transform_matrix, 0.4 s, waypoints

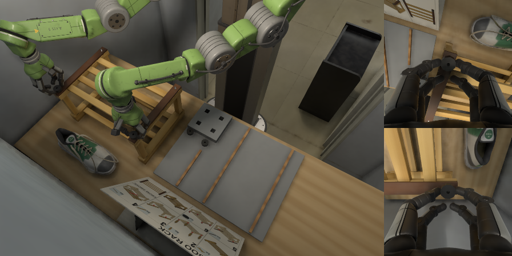R 601 -465 212, 0 0 -100, 100 5 0, 25, tips 18 -20 147, 18 21 147, -18 10 145, -18 -11 144. L 577 -75 212, 1 0 -100, 28 -96 0, 24, tips 19 20 147, 18 -20 147, -18 -14 145, -18 13 145. Base. Camera 822 371 1024, -38 -31 -87, -57 82 -4
right matrix: -0.048 0.999 -0.002 0.601 0.999 0.048 0.001 -0.465 0.001 -0.002 -1.000 0.212; gripper: 0.025; thumb: 0.018 -0.020 0.147; index: 0.018 0.021 0.147; middle: -0.018 0.010 0.145; ring: -0.018 -0.011 0.144
left matrix: 0.960 0.279 0.006 0.577 0.279 -0.960 0.004 -0.075 0.007 -0.002 -1.000 0.212; gripper: 0.024; thumb: 0.019 0.020 0.147; index: 0.018 -0.020 0.147; middle: -0.018 -0.014 0.145; ring: -0.018 0.013 0.145
base: 0.000 0.000 0.000

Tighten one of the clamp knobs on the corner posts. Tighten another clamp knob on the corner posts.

right matrix: 0.293 0.956 -0.001 0.595 0.956 -0.293 0.002 -0.463 0.002 -0.002 -1.000 0.212; gripper: 0.009; thumb: 0.019 -0.018 0.146; index: 0.017 0.017 0.146; middle: -0.018 0.014 0.146; ring: -0.018 -0.016 0.146
left matrix: 0.998 -0.067 0.006 0.578 -0.067 -0.998 0.003 -0.069 0.006 -0.003 -1.000 0.212; gripper: 0.008; thumb: 0.018 0.013 0.145; index: 0.019 -0.008 0.143; middle: -0.018 -0.012 0.143; ring: -0.018 0.010 0.143
